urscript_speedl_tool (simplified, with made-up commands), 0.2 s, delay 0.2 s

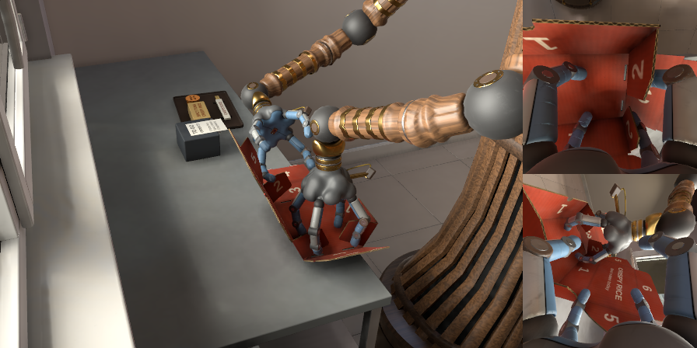R 71 733 1177, 32 14 -94, -76 -56 -34, 136, tips 0 -79 179, 78 0 179, 0 77 179, -76 2 179. L 163 854 1010, 5 98 -17, 89 -12 -45, 113, tips 0 66 179, 66 0 179, 0 -67 179, -66 0 179. Base. Camera 1675, 0 56 83, 100 0 0

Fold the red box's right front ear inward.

right: speedl(in_tool([0.032, -0.063, 0.001, -0.02, 0.00, -0.04]), a=5)
right: rq_move(76)
right: set_thumb([0.000, 0.000, 0.000])
right: set_index([0.000, 0.000, 0.000])
right: set_middle([0.000, 0.000, 0.000])
right: set_ring([0.000, 0.000, 0.000])
left: speedl(in_tool([0.000, 0.000, 0.000, 0.00, 0.00, 0.00]), a=5)
left: rq_move(107)
left: set_thumb([0.000, 0.000, 0.000])
left: set_index([0.000, 0.000, 0.000])
left: set_middle([-0.006, 0.004, -0.001])
left: set_ring([0.000, 0.000, 0.000])
set_base([0.000, 0.000, 0.00])
